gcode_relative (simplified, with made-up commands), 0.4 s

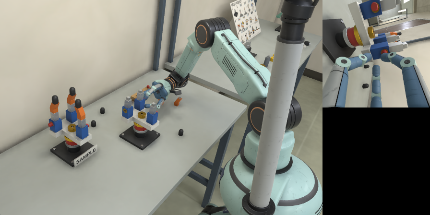R 458 -2 915, 3 100 -7, 71 3 71, 23, tips 0 -20 147, 17 10 146, -17 10 146. Base. Camera -138 848 1609, 43 -70 -57, -81 -58 11

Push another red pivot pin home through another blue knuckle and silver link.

G91 G1 X1.2 Y-19.4 Z-1.3 A-1.3 B2.4 C1.5 S35.2
M100 (thumb) 0.0 -6.2 0.5
M100 (index) 6.8 3.9 0.5
M100 (middle) -5.0 3.4 -0.2
